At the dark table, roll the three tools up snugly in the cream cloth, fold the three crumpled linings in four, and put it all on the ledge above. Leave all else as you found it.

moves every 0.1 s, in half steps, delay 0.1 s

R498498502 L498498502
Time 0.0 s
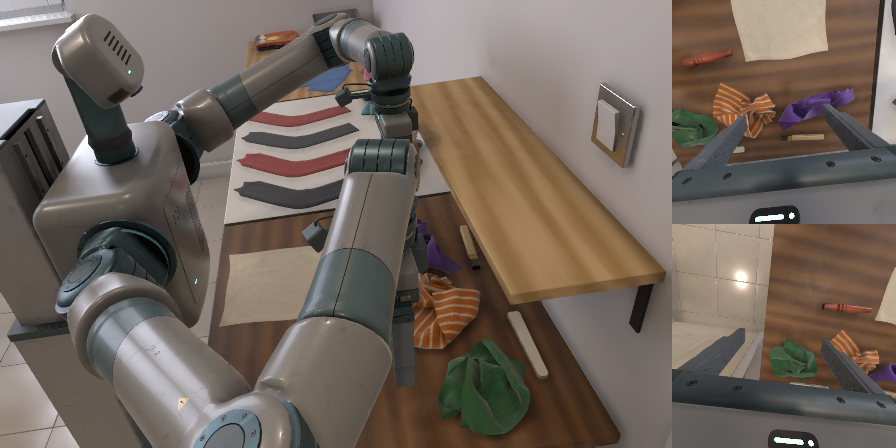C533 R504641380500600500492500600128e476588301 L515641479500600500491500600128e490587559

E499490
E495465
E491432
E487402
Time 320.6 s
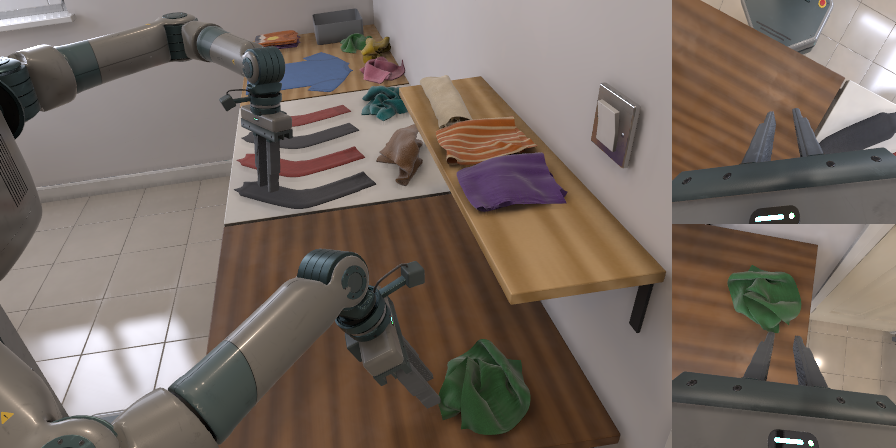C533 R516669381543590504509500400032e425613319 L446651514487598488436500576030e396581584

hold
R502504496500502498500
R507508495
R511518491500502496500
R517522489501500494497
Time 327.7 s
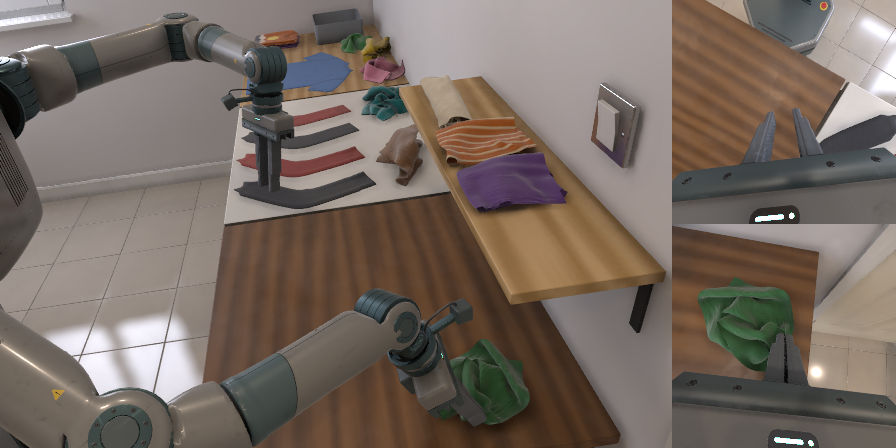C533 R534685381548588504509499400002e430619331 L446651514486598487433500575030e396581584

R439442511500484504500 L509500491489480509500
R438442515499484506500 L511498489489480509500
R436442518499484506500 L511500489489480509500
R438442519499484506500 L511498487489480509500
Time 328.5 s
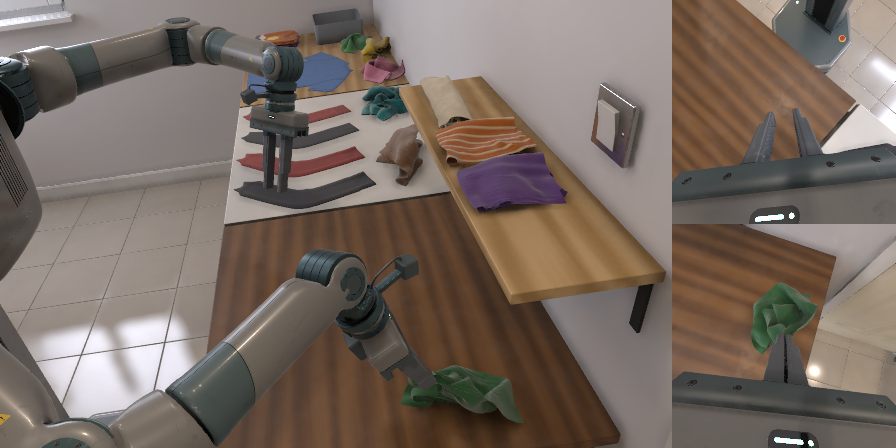C533 R515667386543589511526499403002e425612318 L450651511480594472419500558030e397584583

R453436526497482506500 L516500481483478509500
R455436530497482506500 L516502479481478508500
R457436530497480506500 L518502478479478508500
R459436532497480506500 L518502476479478506500
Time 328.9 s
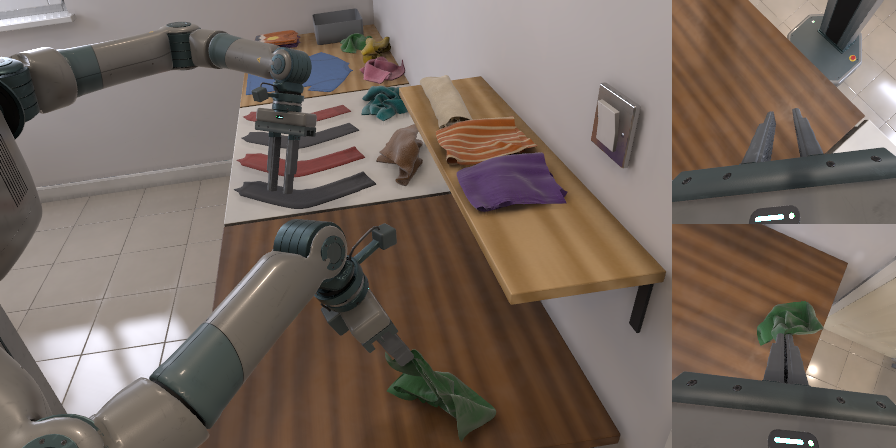C533 R507657390539591514536499407002e425607316 L453652508479590461412500548030e397586583

R461436533497480506500 L520502476479478506500
R463434537497480506500 L518504474479478508500
R463434537497482506500 L521504472479478508500
R465434537497482506500 L521506470479478508500
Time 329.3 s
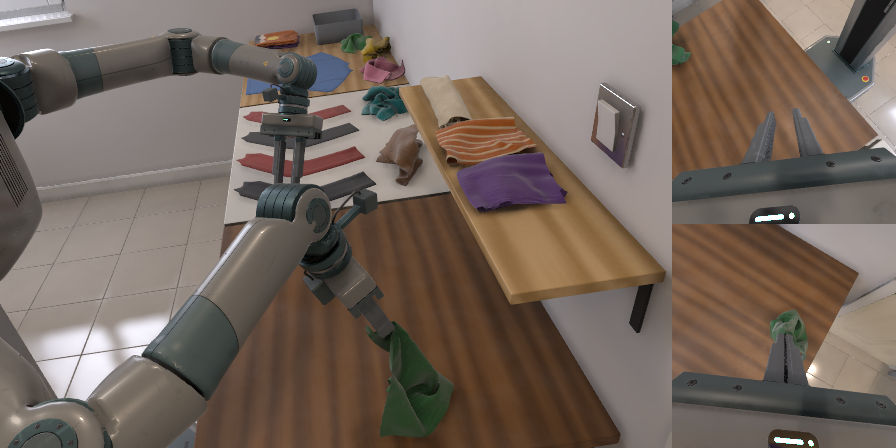C533 R501647395535592517546499411002e428603317 L456652504481583448407501536030e396590583

R464434539497482506500 L521504470479478506500
R466434539497480506500 L521504468479478506500
R466434539497480506500 L521504468479478506500
R466434539498480504500 L521504468479480506500
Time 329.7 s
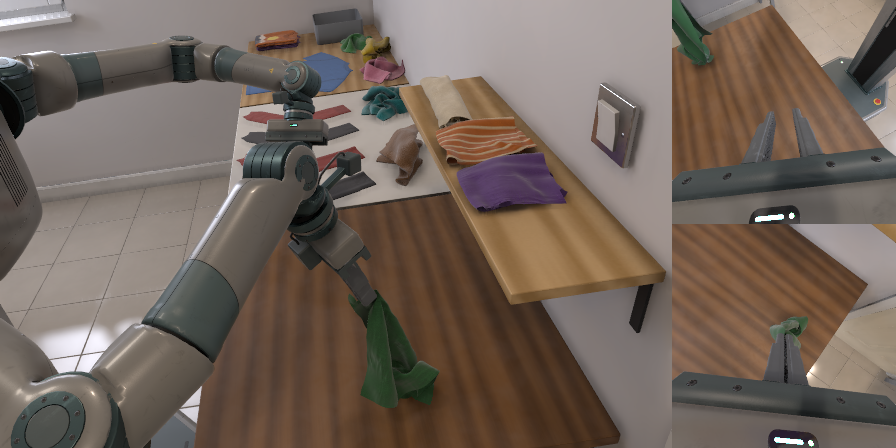C533 R496636402530593519555499416002e431597320 L460653499485576437403501525030e396594582

R468434539498482504500 L521504468480482504500e503522492
R470434540498482504500 L521504466480484502500
R470434541498480504500 L521502464480484500500
R470434541498480504500 L522504462480484500500
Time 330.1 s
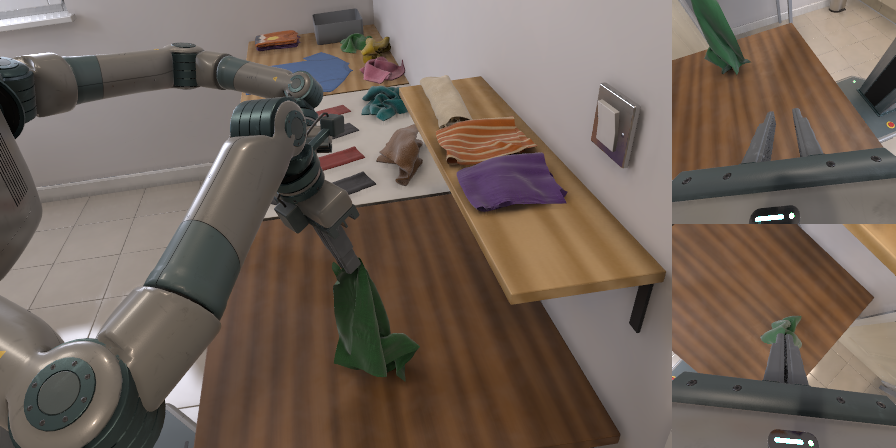C533 R491626408526594520563499423002e435592324 L464654494489567427401500514030e395598581

R470434541498480504500 L522502462480484500500
R472432544498480504500 L522502460478484500500
R474432544498482504500 L522504458478484500500
R474432546498482504500e524446544 L522504456478484500500
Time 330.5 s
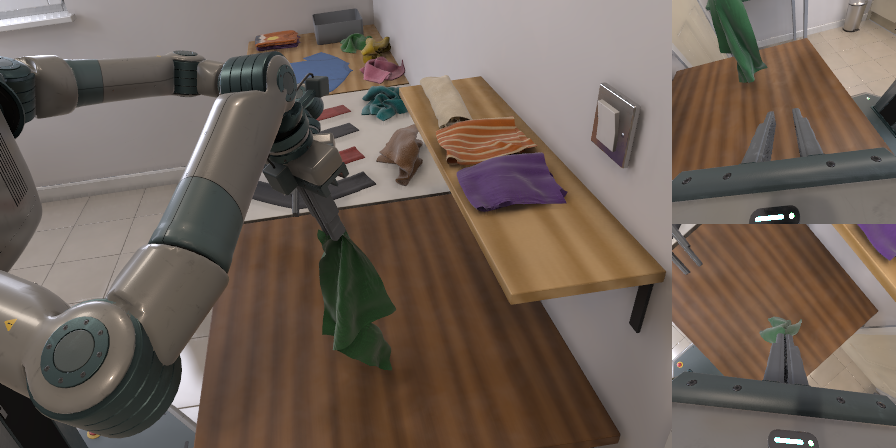C533 R486615415522595522572500430002e439585330 L468655488496558419400501505030e395603580

R474434546498482502500e519430534 L524504458480484500500
R476440542498482502500e515432531 L522502462482484500500e505526486
R479448536498484502500 L517502465484486501500e503532486
R485458529500488502500 L513500471488490501500
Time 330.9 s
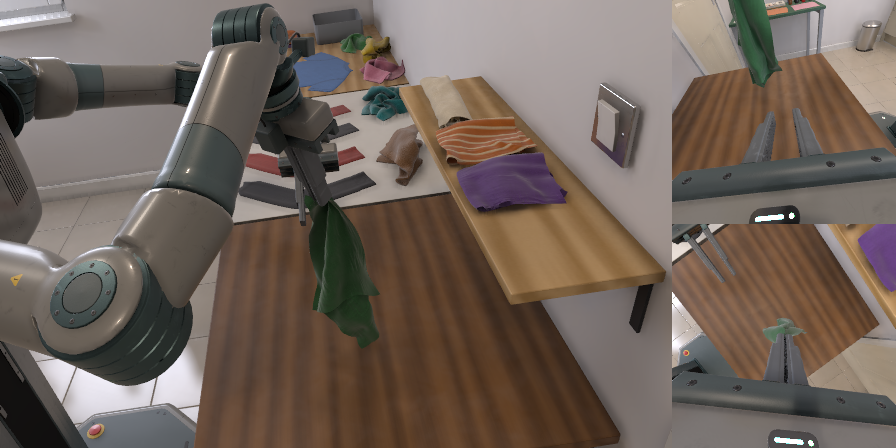C533 R483605423518596522578500438002e442575336 L472656481503548413400500497030e395609578

R490468521500492502500 L510500477490492501500
R493480511 L505500486494496499500
hold
R496494500
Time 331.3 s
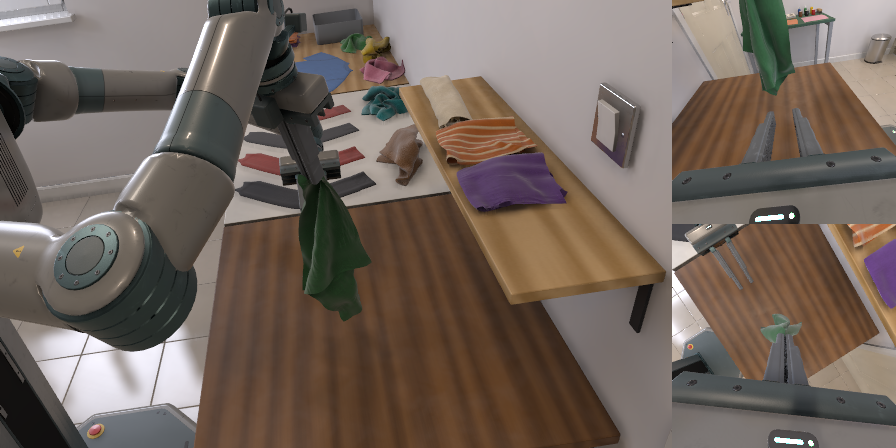C533 R481599427515596522582500442002e444571340 L474657477507543410400499492030e395612577

hold
hold
hold
hold
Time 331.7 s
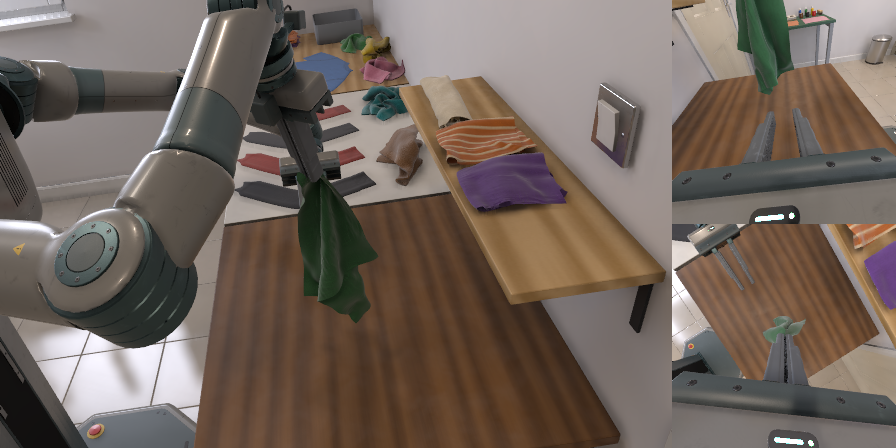C533 R481598427515596522582500442002e444570340 L474657477508542410400500492030e395612577

hold
hold
hold
hold
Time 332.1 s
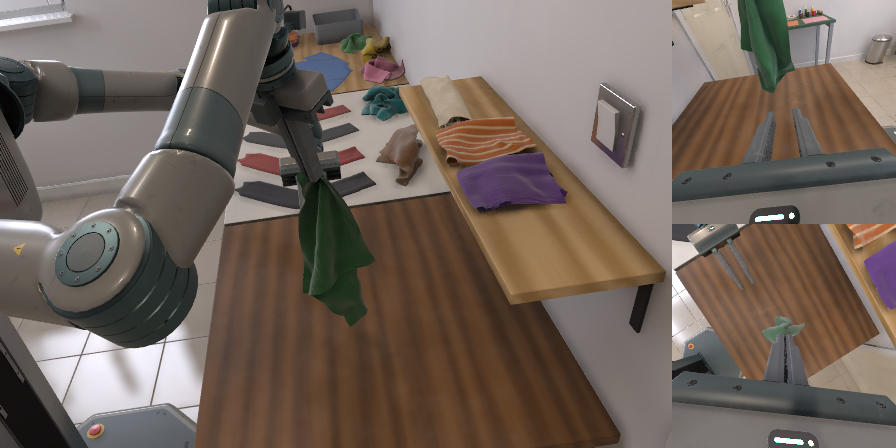C533 R481598427515596522582500442002e444570340 L474657477508542410400500492030e395612577

hold
hold
hold
hold
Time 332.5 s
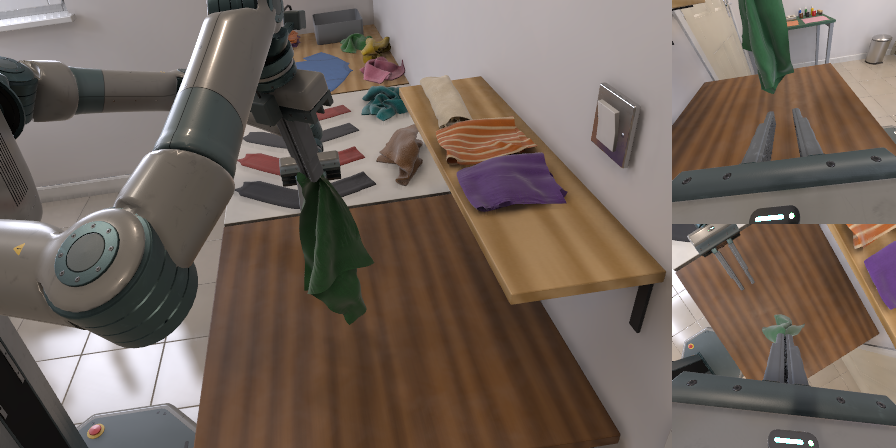C533 R481599427515596522582500442002e444570340 L474657477508542410400500492030e394612577

hold
hold
hold
hold
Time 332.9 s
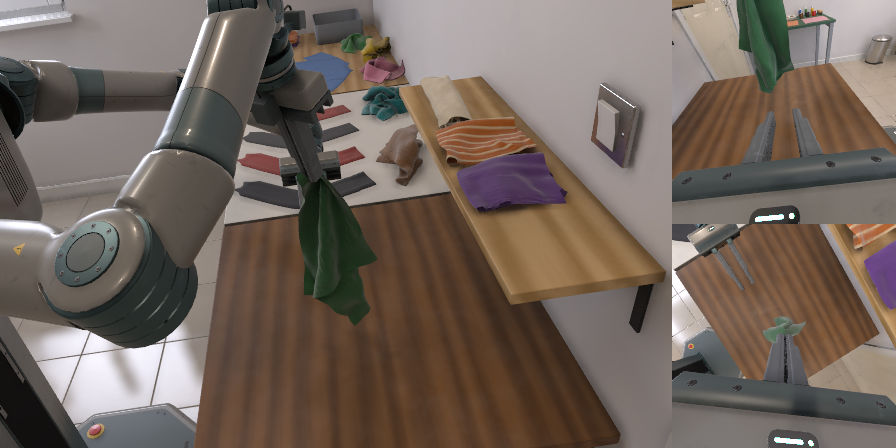C533 R481599427515596522582500442002e444570340 L474657477508542410400500492030e394612577

hold
hold
hold
hold
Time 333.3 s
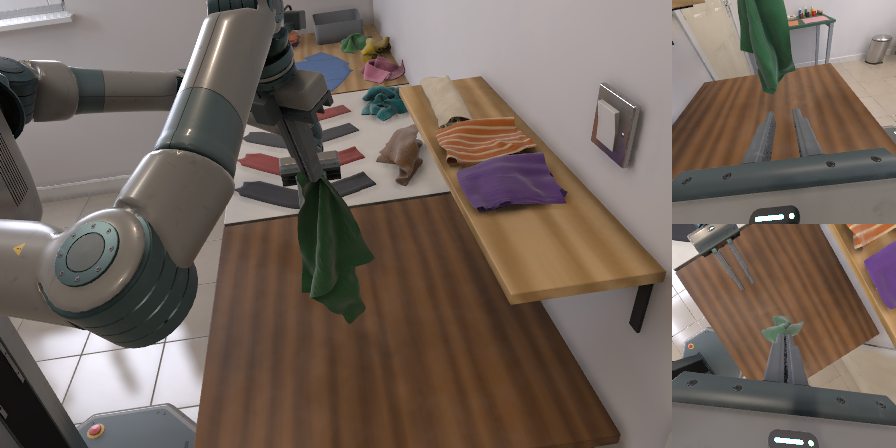C533 R481599427515596522582500442002e444570340 L474657477508542410400500492030e394612577

hold
hold
hold
hold
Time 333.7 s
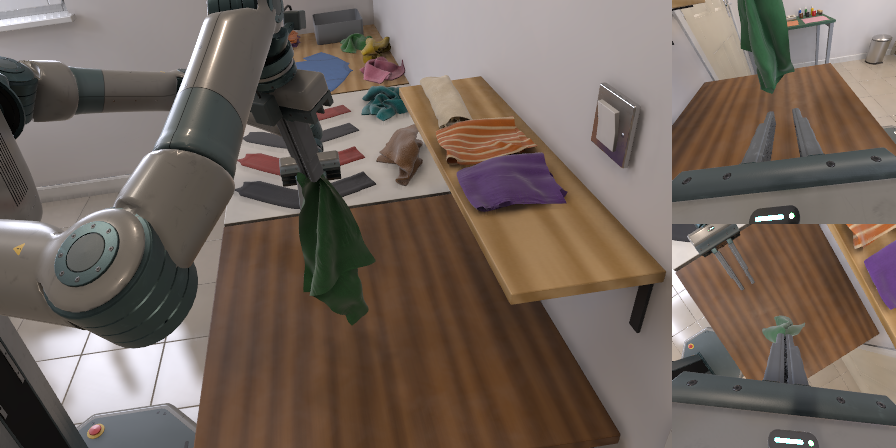C533 R481599427515596522582500442002e444570340 L474657477508542410400500492030e394612577

hold
hold
R498498498500502500500 L498496496500498500500
R498498498500504500500 L499496492
R498498500500510500500e500494500 L499494490500496500500
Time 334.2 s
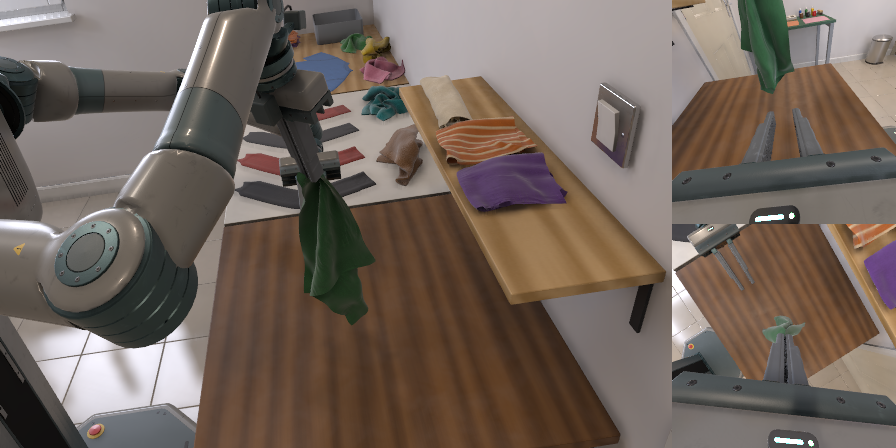C533 R481599427515596522581500442002e444570340 L474656477508542410400500491030e394612577

R496498500500514498500e498486498 L499494486500494500500
R496498498500518498500 L498492482498490500500
R496500498500522500500 L496492480498490500503
R498498498500524500500 L498492478498488500500
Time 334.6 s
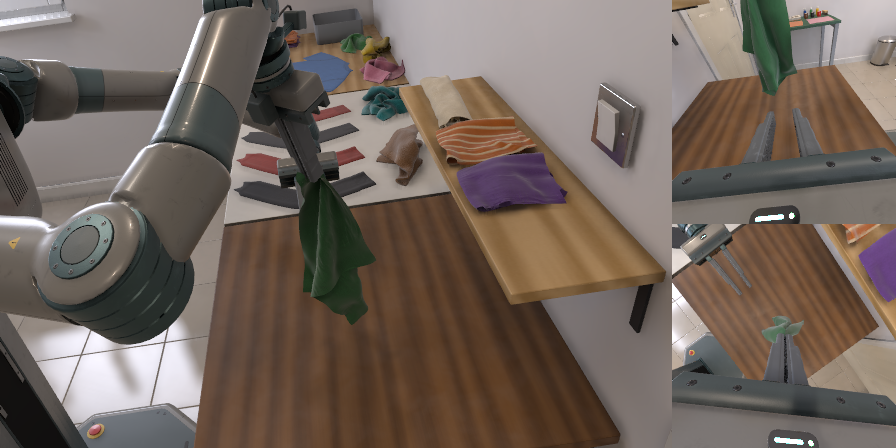C533 R481599427518596521576500436002e444568340 L474656474511542410401500487032e394612577

R498498500500526500500 L498492478498488498500
R498498500500526500500 L500492478500488498500
R498498500500526500500 L498492478500488498500
R498498498500526500500 L498490476498490500500
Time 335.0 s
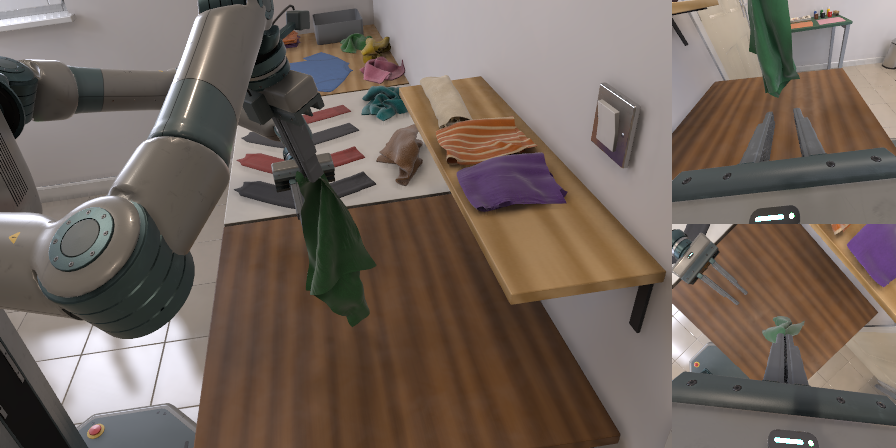C533 R481599427520596518566500425002e444567340 L474655471517541411402500481033e393612578

R498498498500526500500e500482504 L498490476498488500500
R498498498500526500500 L498490476498488500500
R496498498500526500500 L498490476498488500503
R496498498500526500500 L498490478498488498500
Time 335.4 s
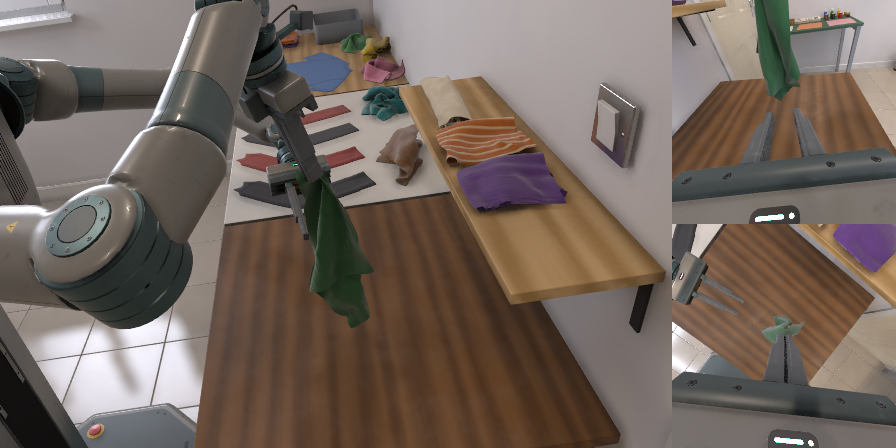C533 R481599427523596515555500416002e444565341 L474654467523541412403500474033e393611579

R498498498500526498500 L498490478500490498500
R498498500500528498500e499478506 L500492478500490500500
R498498500500528500500e497466506 L498490476500488500500
R496498500500526500500 L498490476498488500500
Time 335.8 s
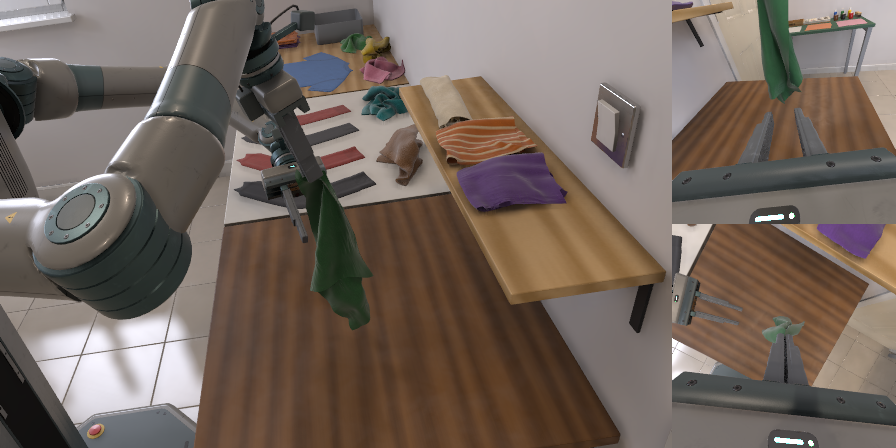C533 R481599427525596511541500409002e444563342 L474653464529540413405500469036e393609579

R496498498500526500500 L498490476498488500500
R496498498500526500500 L498490478498488500500
R498498498500526500500 L498490476498488498503
R498498498500526500500 L498490476500488498500
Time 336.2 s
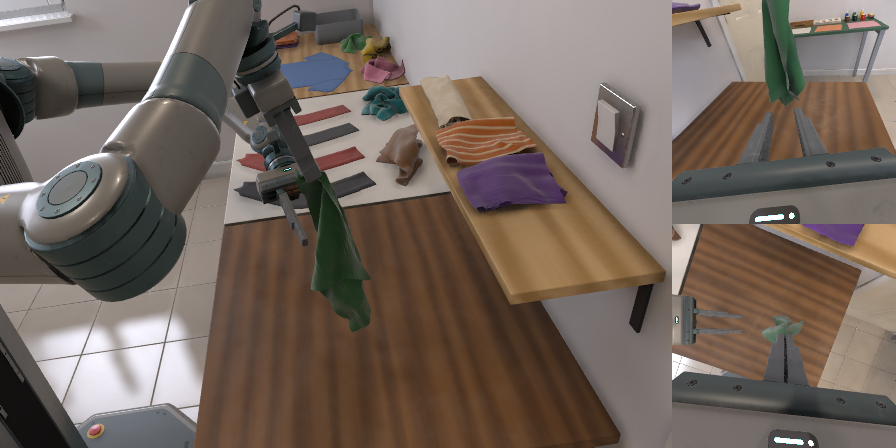C533 R481599427526596507527500404002e444559343 L474651460535539415408500462036e395606579

R498498498500526500500 L498490474500490498500
R498498498500526500500e499476510 L497490470498490500500
R498498498500526500500e497464512 L497490472498490500500
R498498500500526498500 L495488471498490500500
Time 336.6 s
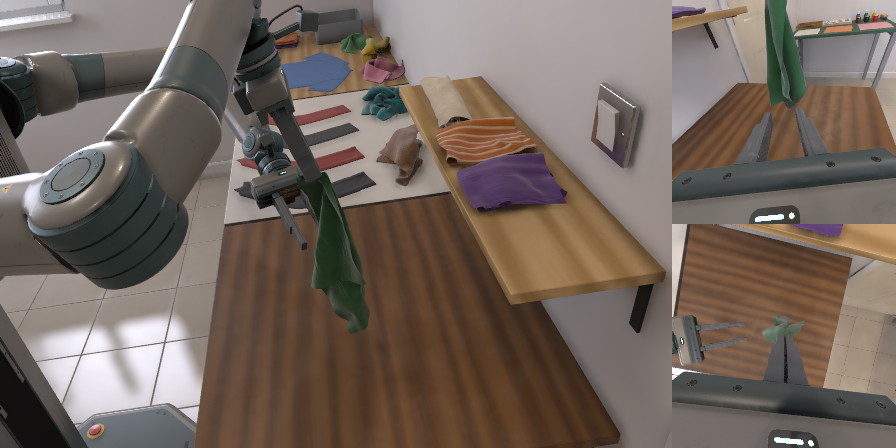C533 R481599427527596503513500401002e444557345 L475650456540538417410500456039e401596578

R496498498500526498500 L496488480500490500500
R496498498500524500500 L497494486500490500500
R498498498500520500500 L499496490502490500500
R498498500500516500500 L499496490502492500500
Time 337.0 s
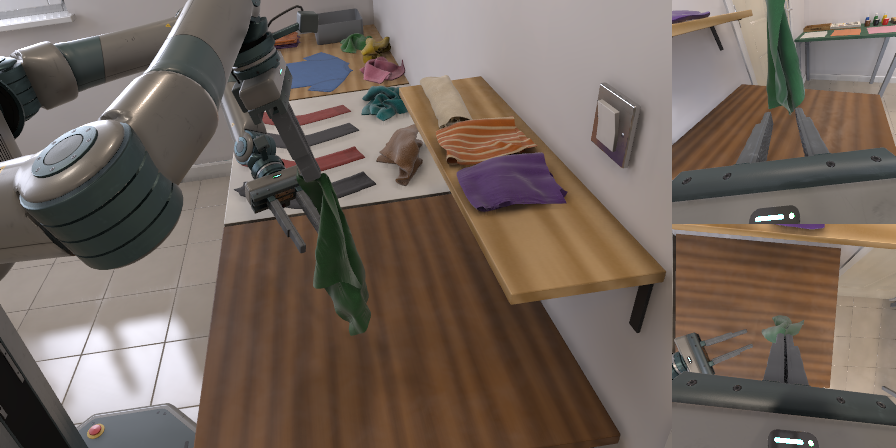C533 R481599427528596499500499400002e444553347 L474649453544537419412500452039e411577571

R498498500500512500500 L499496492502494500500
hold
L498498496
hold
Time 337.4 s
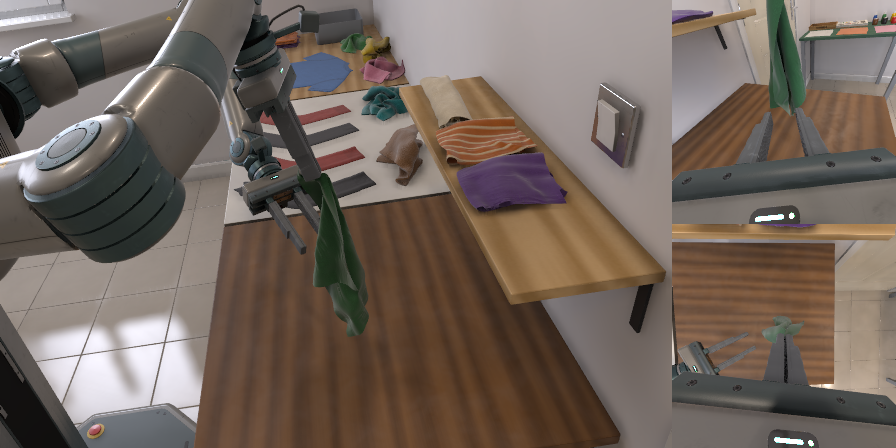C533 R481599427527596497492499400002e444552348 L474649452548538421414500449039e414571567

hold
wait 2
L498500496e500516500
L501502492e500520502
L503506488e505526494
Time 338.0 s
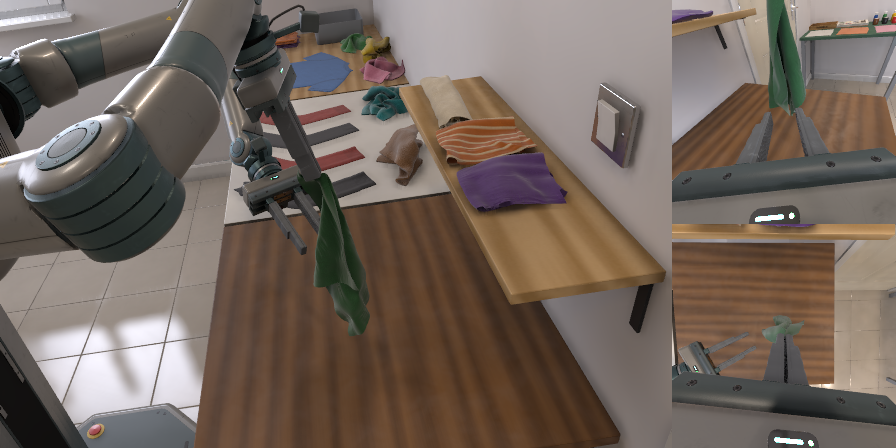C533 R481599427527596497492499400002e444552348 L475649451548538421414500448039e415571566

L506510482498500500497e511524491
L506512476e516524481
L508514473
L510516473500500498500
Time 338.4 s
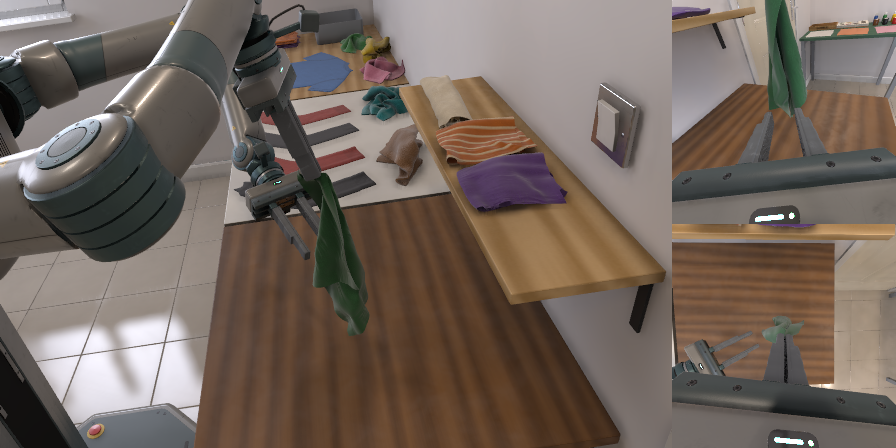C533 R481598427527596497492499400002e444552348 L476650448548537420414500449036e416574565

L512516473
L513514471
L515514469500500500497
L515512469
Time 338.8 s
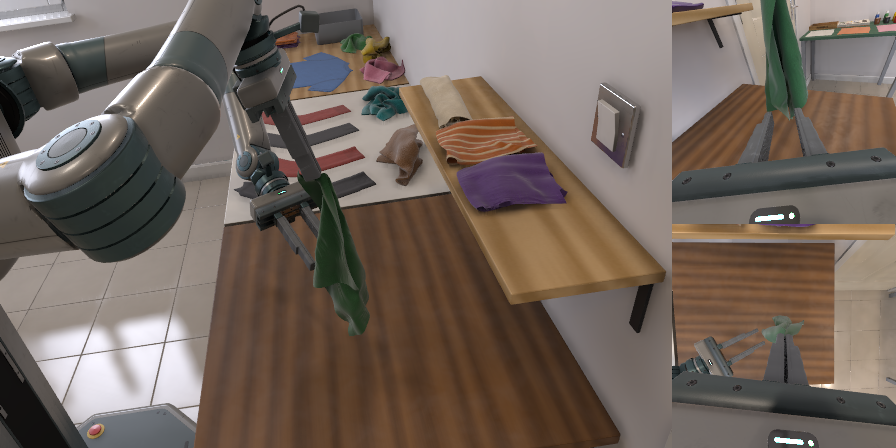C533 R481599427527596497492499400002e444552348 L478653444548537420414500449036e419577561

L515512469
L512508473
L510508477
L508506483
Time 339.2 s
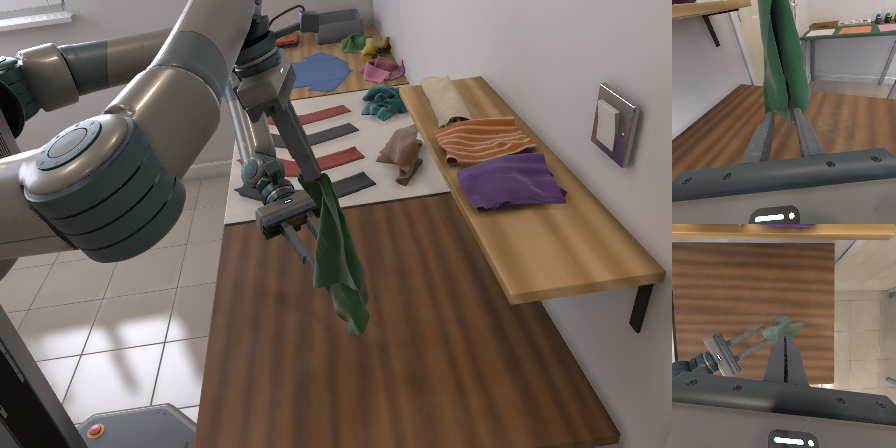C533 R481599427527596497492499400002e444552348 L481656439548537420414500449033e422579556

L507504487
hold
hold
hold
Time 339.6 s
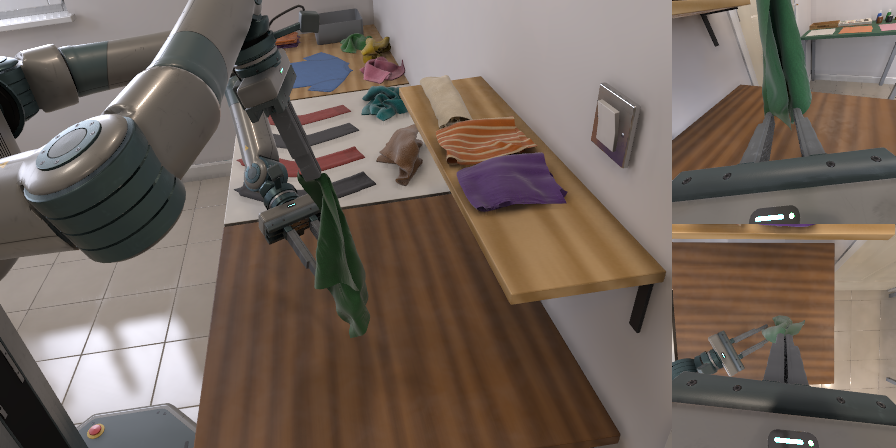C533 R481599427527596497492499400002e444552348 L482656437548537420414500449033e424580554

hold
hold
hold
hold
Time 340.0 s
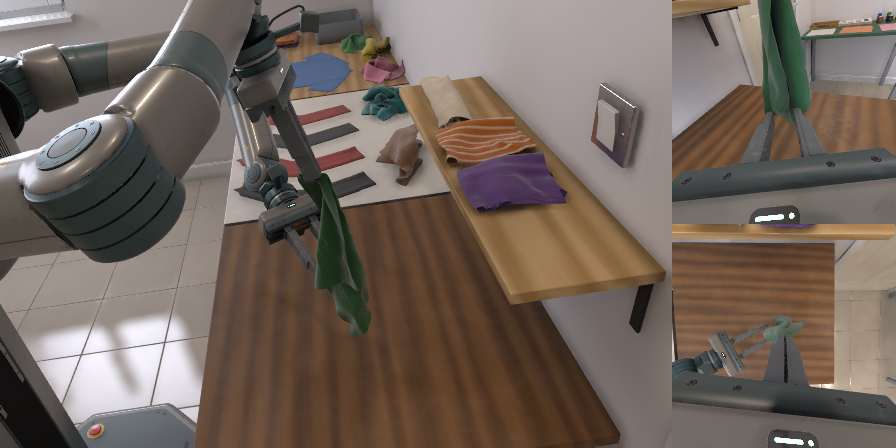C533 R481599427527596497492499400002e444552348 L482656437548537420414500449033e424580554

hold
hold
hold
L496498500500500500467
hold
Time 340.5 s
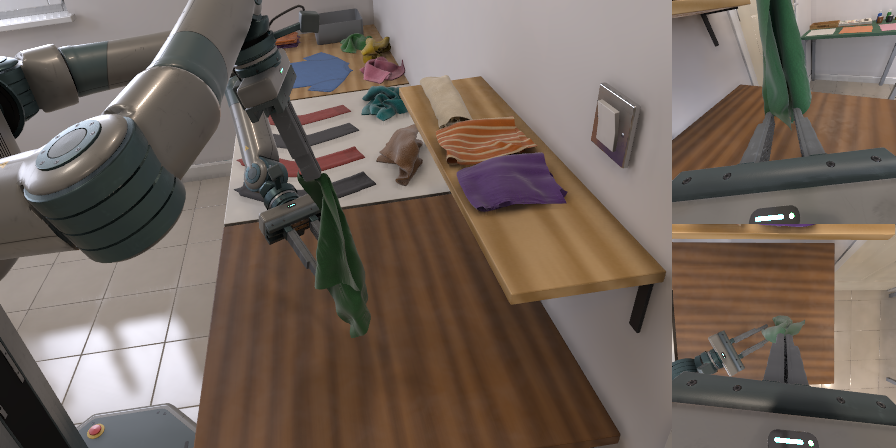C533 R481599427527596497492499400002e444552348 L482656437548537420414500449033e424580554

hold
L498498498
hold
hold
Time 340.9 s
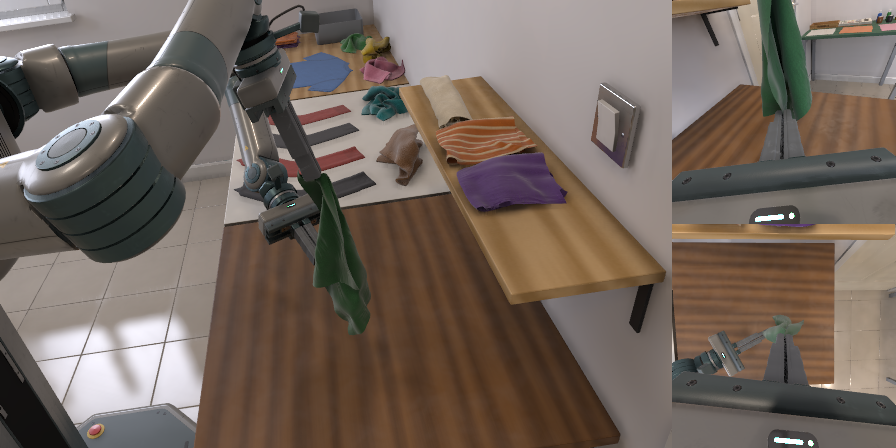C533 R481599427527596497492499400002e444552348 L482657437548537420414500449002e424580554

hold
hold
hold
hold
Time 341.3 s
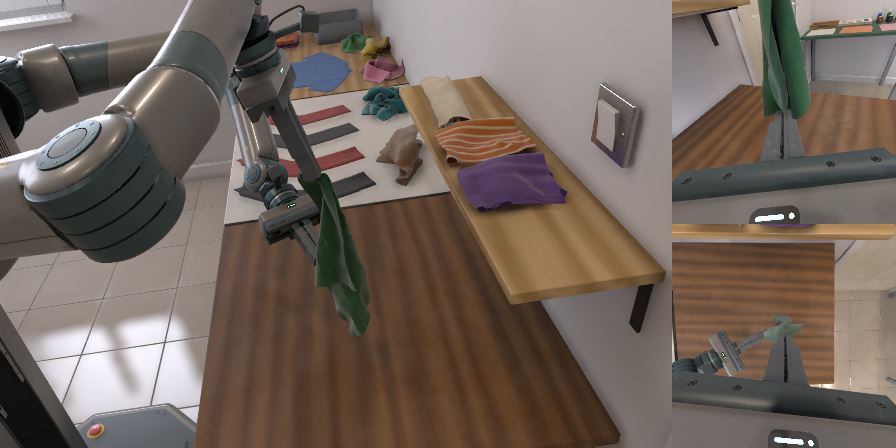C533 R481599427527596497492499400002e444552348 L482657437548537420414500449002e424580554

R496500498 L495496506502500500500
R494504495500496500500 L493496511506502501500
R491508493500492498500 L490494521508504503500
R489510489502488498500 L486494527512506505500
